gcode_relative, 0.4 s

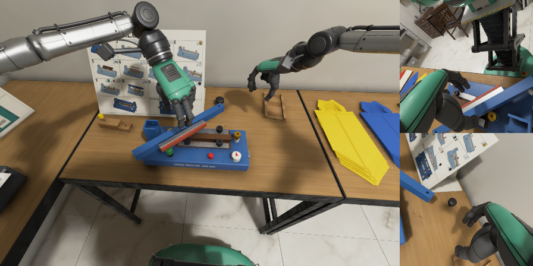R 616 -155 133, 0 1 -100, 77 64 0, 47, tips 15 16 125, 23 78 125, 7 78 125, -10 40 66, -22 39 59. L 464 100 161, -1 2 -100, 72 70 0, 56, tips 14 -11 124, 24 -82 125, 6 -82 125, -10 -41 65, -22 -39 60. Base. Head 4 43. Camera 151 6 494, 61 6 -79, 8 -100 -1

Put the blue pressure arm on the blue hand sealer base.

T1 G91 G1 X0.0 Y0.0 Z0.0 A0.0 B0.0 C0.0 S46.9
T2 G91 G1 X-2.0 Y-5.8 Z-31.9 A0.1 B0.3 C-1.4 S56.1
